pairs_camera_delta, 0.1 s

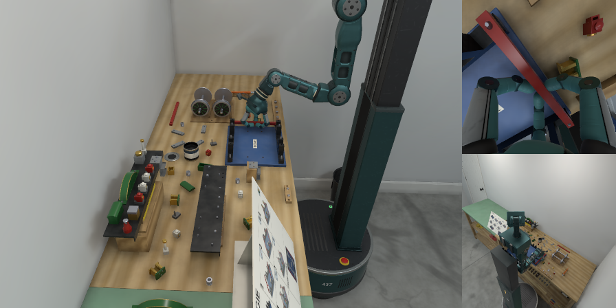R 106 -121 1608, -3 73 68, 91 -26 31, 14, tips 0 -15 133, 16 9 136, -10 6 132. Base. Camera 854, 1 -81 -58

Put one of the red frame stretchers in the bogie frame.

position x=+1 y=+1 z=+1 rotation rx=+0.0 ry=+0.0 rz=+0.1 grip=-14 thumb thumb_x=+0 thumb_y=+1 thumb_z=-1 index index_x=-11 index_y=-6 index_z=-7 middle middle_x=+4 middle_y=-2 middle_z=-2 | base forward=+0 left=+0 turn_left=+0.0
